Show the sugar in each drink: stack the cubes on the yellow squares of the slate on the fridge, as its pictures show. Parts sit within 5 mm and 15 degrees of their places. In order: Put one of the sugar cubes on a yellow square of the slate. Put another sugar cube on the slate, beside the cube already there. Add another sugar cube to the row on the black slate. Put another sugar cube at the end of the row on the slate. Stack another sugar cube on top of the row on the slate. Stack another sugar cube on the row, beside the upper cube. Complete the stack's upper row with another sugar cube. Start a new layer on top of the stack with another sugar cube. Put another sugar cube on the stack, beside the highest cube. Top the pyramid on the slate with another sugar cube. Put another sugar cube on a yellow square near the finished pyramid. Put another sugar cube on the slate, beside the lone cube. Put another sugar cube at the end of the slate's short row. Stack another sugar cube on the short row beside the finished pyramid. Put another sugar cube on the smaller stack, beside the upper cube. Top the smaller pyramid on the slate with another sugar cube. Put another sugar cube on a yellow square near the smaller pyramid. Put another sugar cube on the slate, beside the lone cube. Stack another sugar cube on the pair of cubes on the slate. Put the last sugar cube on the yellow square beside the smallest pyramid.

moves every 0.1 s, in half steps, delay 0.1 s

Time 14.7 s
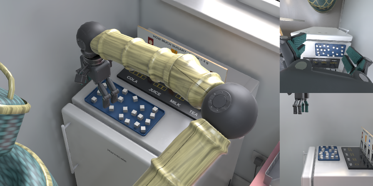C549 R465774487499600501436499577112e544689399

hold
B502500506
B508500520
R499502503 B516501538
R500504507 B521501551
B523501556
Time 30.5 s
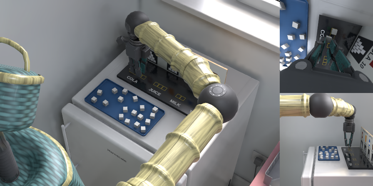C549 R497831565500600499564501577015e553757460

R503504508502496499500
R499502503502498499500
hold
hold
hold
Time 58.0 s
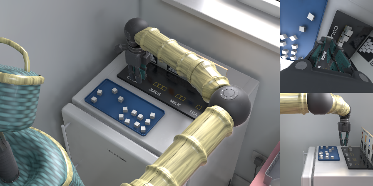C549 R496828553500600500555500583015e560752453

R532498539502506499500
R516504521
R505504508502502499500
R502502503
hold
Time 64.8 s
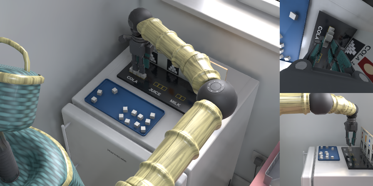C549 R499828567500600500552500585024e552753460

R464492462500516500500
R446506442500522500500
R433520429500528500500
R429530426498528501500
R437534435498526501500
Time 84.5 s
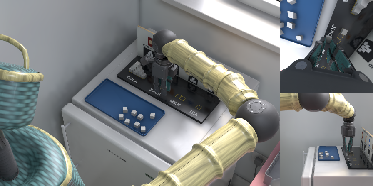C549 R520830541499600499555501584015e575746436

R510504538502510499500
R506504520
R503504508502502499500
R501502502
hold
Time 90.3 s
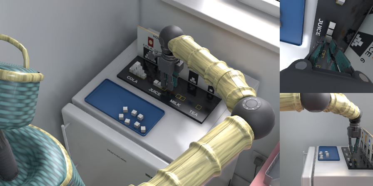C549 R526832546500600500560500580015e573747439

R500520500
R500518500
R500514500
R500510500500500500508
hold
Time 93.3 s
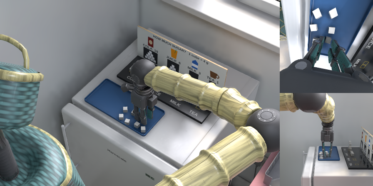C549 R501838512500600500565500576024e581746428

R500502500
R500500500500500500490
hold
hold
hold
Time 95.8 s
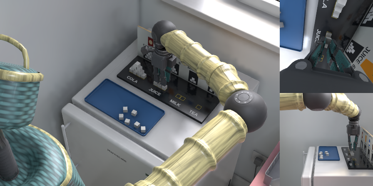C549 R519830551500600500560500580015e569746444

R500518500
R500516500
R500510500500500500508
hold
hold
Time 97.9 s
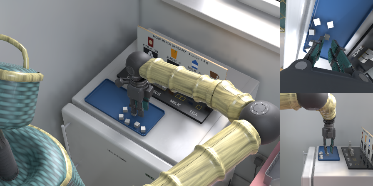C549 R497834518500600500549500587024e577745434

R499502498
hold
hold
hold
R500512500
R498522501
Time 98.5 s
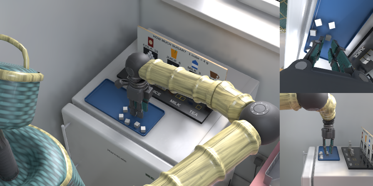C549 R497835517500600500549500587024e577745434

R498520501
R498512501
hold
R500502500
R500500500500500500490
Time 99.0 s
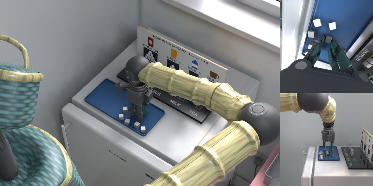C549 R497839517500600500549500587024e577747434

hold
hold
hold
hold
hold
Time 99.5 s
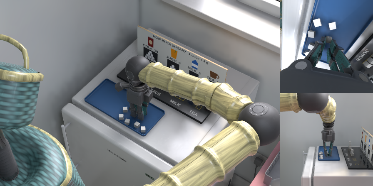C549 R497839517500600500549500587015e577747434

R500496500
R500482500
R501468502
R514466517500502500500
R530470536500506500500
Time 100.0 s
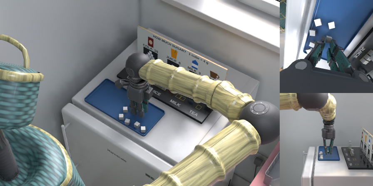C549 R497834518500600500549500587015e577745434

R547474555500508500500e496498505
R561474570500508500500e494502509
R565478575500508500500e490500514
R563484573502508499500e487504518
R559492569502508499500
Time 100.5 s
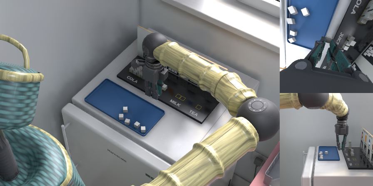C549 R512828535500600499555501583015e576744436

R552500559502508499500
R537504543502506499500
R524504527502504499500
R513504513
R504502507
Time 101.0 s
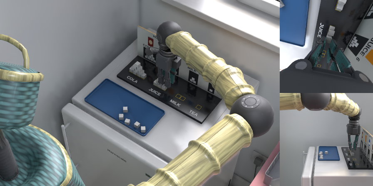C549 R524828547499600499560501580015e572746440

hold
hold
R499500498
hold
hold
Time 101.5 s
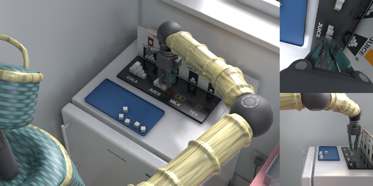C549 R524828548500600500560500580015e572746440

hold
R500508500
R499516498500502500500
R497520499
R498518501
R500514500
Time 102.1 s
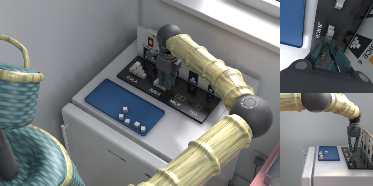C549 R524832548500600500561500580015e572747441

R500508500500500500508
hold
hold
hold
R499498498
R499488498
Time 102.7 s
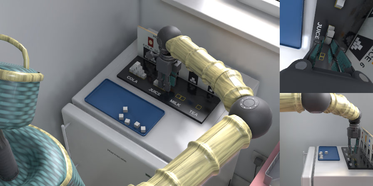C549 R524833548500600500561500580024e572748441

R496476498500498500500
R480478487500488500500
R460488471500478500500
R439498456500466500500
R423504447500456500500
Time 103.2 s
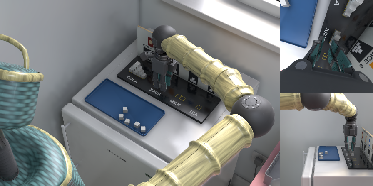C549 R517829543500600500551500586024e573746440

R417510441499452498500e502506499
R418514443497454499500e498508504
R423518447498458501500
R433518455498462501500
R448514467498472501500
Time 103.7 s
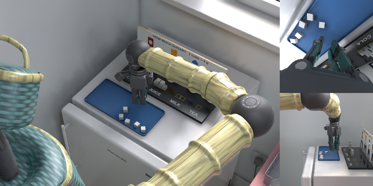C549 R497832530501600501513499599024e573746440

R465512479498482501500
R484508489
R495504496500498500500
R497500499500498500500
hold
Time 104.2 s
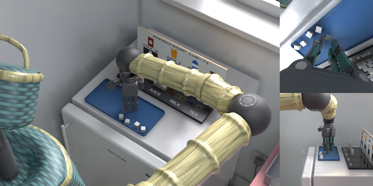C549 R489835524501600500498500600024e571746442

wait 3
R500500500
hold
R502500499
hold
R500500500
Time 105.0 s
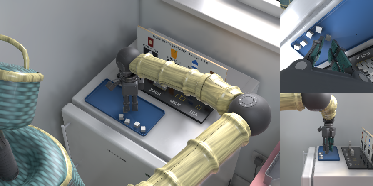C549 R489835524500600500497500600024e571747442

hold
hold
R498510501
R497520499500502500500
R499520498
R500514500500500500490
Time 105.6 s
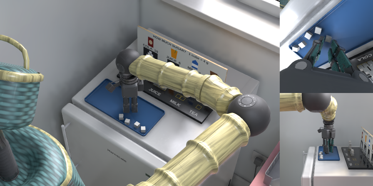C549 R489838524500600500498500600024e571748442

hold
R500502500
hold
R500498500
R500484500
R501466502500502500500
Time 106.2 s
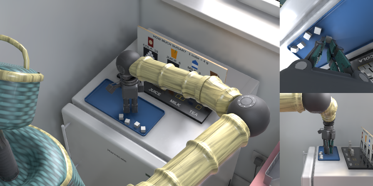C549 R489838524500600500498500600015e571749442

R519462514500512500500e506488491
R538464530500522500500
R560468545500534500500
R573468555500542500500
R578470562500546500500
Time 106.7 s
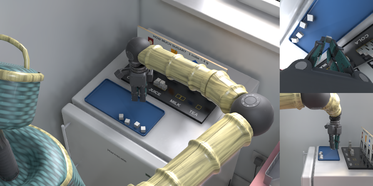C549 R499829532500600500518500598015e572745440

R578478562502546499500
R572490556502542499500
R563496550502538499500e495510508
R545500538502528499500
R528504525502516499500
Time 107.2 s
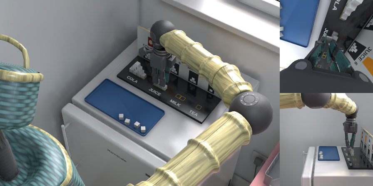C549 R519825547500600499555501583015e571744441

R513504513502508499500
R505502504
hold
hold
hold
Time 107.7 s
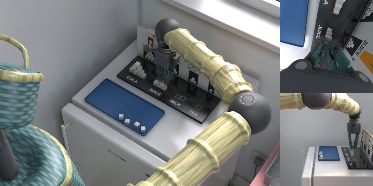C549 R522826549500600500560500580015e571745442

R497510499500502500500
R499518498
R500518500
R500510500500500500508
hold
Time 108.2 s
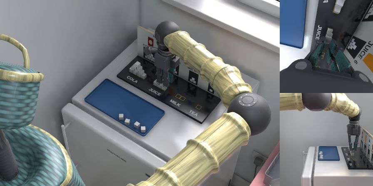C549 R522829549500600500560500580015e571746442

hold
hold
R500496500
R498486501
R498476497500498500500
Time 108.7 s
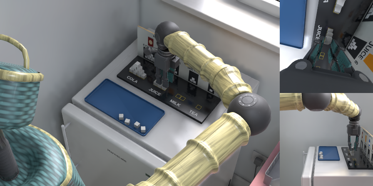C549 R522829549500600500560500580024e571747442

R491472470500490500500
R481474441500478500500
R472484411500466500500
R466496391499458498500
R461512383497454499500e541500441
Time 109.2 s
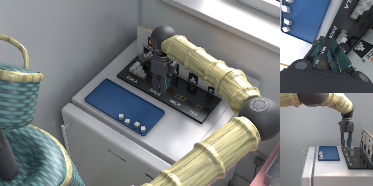C549 R517823534500600501544499590024e576742434

R458526382497454502500e537510446
R462536389497458502500e533516451
R468538404498462501500e526518459
R474536429498472501500e515520476
R483530454498482501500
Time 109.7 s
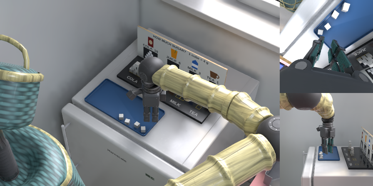C549 R507830506501600501506499600024e586743420

R490520478498490501500
R496512490
hold
R499502498
hold
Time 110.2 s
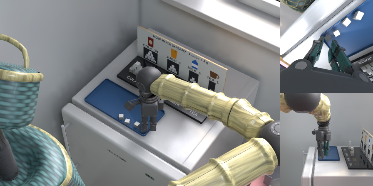C549 R506834501500600500500500600024e587746418

hold
R500510500
R500520500
R500518500
R500512500500500500490
hold
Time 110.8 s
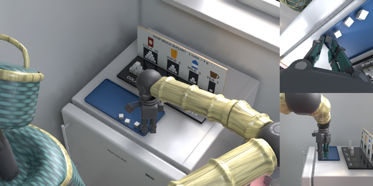C549 R506838501500600500500500600024e587747418

hold
hold
R500498500
R498482501
R502468503500502500500
R517472520500512500500
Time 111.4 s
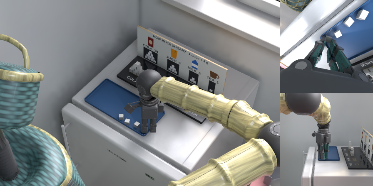C549 R506838501500600500500500600015e587747418

R539482542500522500500
R561490566500532500500e495502508
R575492580500542500500e493506514
R579494587500546500500e490510521
R579498587502544499500e487508525
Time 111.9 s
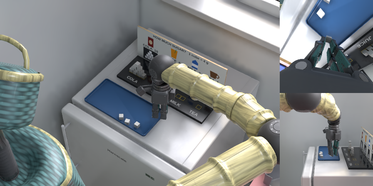C549 R516832512500600500519500598015e586745419

R572504580502540499500e485510529
R564504571502538499500e486510526
R547504551501528497500
R529504534501516497500
R514504517502508499500
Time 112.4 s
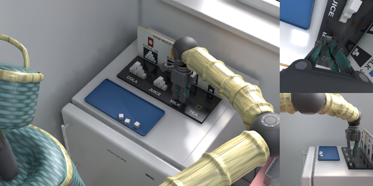C549 R536833533499600499555501583015e582748426

R505502508502504499500
hold
R498500501502500499500
hold
hold
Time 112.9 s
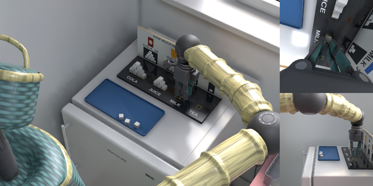C549 R539833537500600500560500580015e582748427

R501510497
R501518497
R499516498
R498510501500500500508
hold
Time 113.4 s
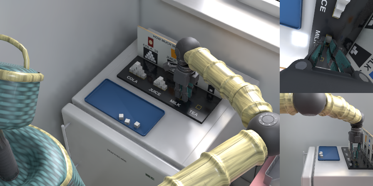C549 R539836536500600500560500580015e582749427

hold
R499500498
R499498498
R500486500
R496476498
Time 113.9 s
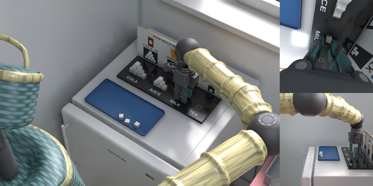C549 R539837536500600500560500580024e582749427

R475480480500502500500
R453488459
R428492439500502500500e510488482
R411496424e510492482
R402500418498502501500e507492486
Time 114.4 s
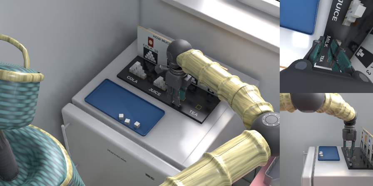C549 R529832528500600500561500579024e584746424

R402504418e503492493
R411506424498502501500e498496501
R422508434498504501500e498500504
R444506453e495504508
R463506469
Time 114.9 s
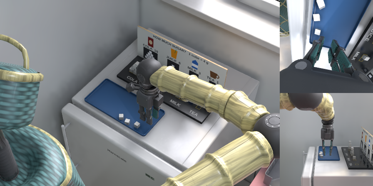C549 R504833507500600501563499578024e584744423

R480506484
R491504494
hold
hold
hold
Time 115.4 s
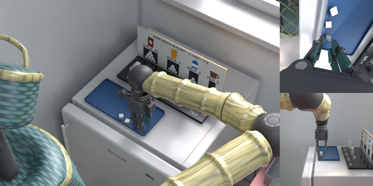C549 R499834503500600500563500577024e584744423

R498510501
R498522501
R498520501500502500500
R499514498
hold
